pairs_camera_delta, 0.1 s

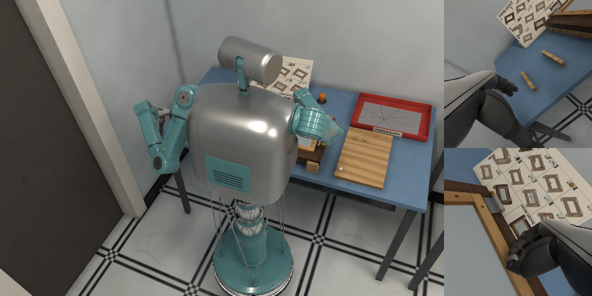R 385 -189 1948, 10 69 72, -2 -72 70, 7, tips 16 36 124, 24 58 125, 5 58 124. L -277 -109 1822, 9 69 72, -41 68 -60, 96, tips 15 12 123, 21 -106 124, 4 -106 125. Base. Camera 1401, -9 -69 -72

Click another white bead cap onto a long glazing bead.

R: position x=+1 y=+6 z=+6 rotation rx=-0.2 ry=+0.0 rz=+0.0 grip=-7 thumb thumb_x=+3 thumb_y=+24 thumb_z=-11 index index_x=-3 index_y=-12 index_z=-5 middle middle_x=+0 middle_y=-11 middle_z=-5 | L: position x=+0 y=+0 z=+1 | base forward=+0 left=+0 turn_left=+0.0
